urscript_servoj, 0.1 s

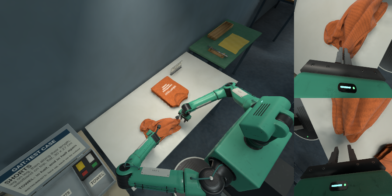R joints 48 39 -88 98 -127 72 -25, 480 -177 886, 0 -1 -100, 100 -1 0, 30. L joints 77 42 -120 106 -144 35 14, 550 149 965, 38 -32 -87, -92 -20 -33, 4. Torso joints 879. Base. Camera 182 487 2240, 44 -36 -82, -68 -73 -4
servoj([0.8407, 0.6721, -1.5311, 1.7063, -2.2162, 1.2585, -0.4313]) # right
rq_move(185) # right
servoj([1.3382, 0.7314, -2.1002, 1.8587, -2.5164, 0.6120, 0.2472]) # left
rq_move(245) # left
set_torso([0.879])
set_base([0.000, 0.000, 0.0000])

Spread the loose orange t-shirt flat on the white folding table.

servoj([0.8275, 0.6557, -1.5383, 1.7142, -2.2384, 1.2619, -0.4035]) # right
servoj([1.3397, 0.7309, -2.1017, 1.8582, -2.5128, 0.6105, 0.2449]) # left
rq_move(255) # left
set_base([0.000, 0.000, 0.0002])
